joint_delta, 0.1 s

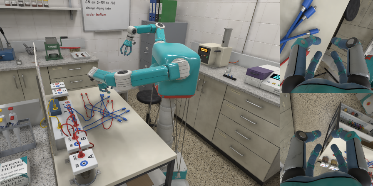R joints 74 120 -63 131 106 -73 -57, 331 -443 245, 29 0 -96, 1 100 0, 34, tips 0 -24 124, 24 0 123, 0 24 123, -24 0 123. L joints 79 28 -77 68 -56 69 -33, 460 -13 82, -34 -54 -77, 29 -84 46, 34, tips 0 24 123, 24 0 123, 0 -24 123, -23 0 123. Torso joints 504. Base. Camera 366 1202 649, -10 -89 -44, -99 10 4

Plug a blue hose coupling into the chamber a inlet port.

R500500500500500500500501i500500500m500500500r500500500 L491487496486495491495499t500500500i500500500m500500500r500500500 B500500500
